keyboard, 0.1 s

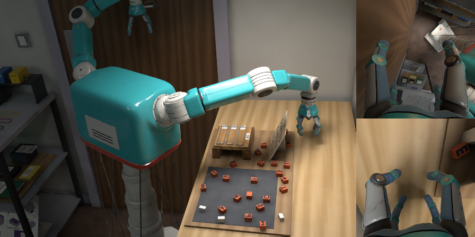R 447 1042 1610, 1 100 -8, -53 7 84, 70, tips 0 -47 124, 38 0 124, 0 37 123, -38 0 124. L -260 674 2084, 0 100 0, 75 0 -67, 126, tips 0 73 123, 73 0 123, 0 -73 123, -73 0 123. Base. Camera 1092, -5 50 87, 99 11 0

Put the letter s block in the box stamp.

R> a2 r3 w5 k1 e4 x12 thumb 0 4 0
